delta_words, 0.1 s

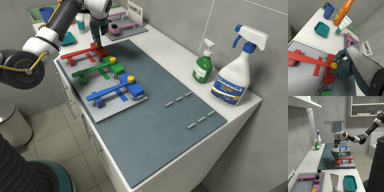R -183 400 711, 1 100 0, -33 1 94, 28, tips 15 26 125, 23 68 125, 7 68 125, -10 40 66, -21 39 60. Base. Camera 485, 3 71 70, 100 -4 0

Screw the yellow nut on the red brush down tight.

R right 1 up 1 ccw 24 tipleft 1 open 1i500499500m500500500r500500500l500500500 B500500500
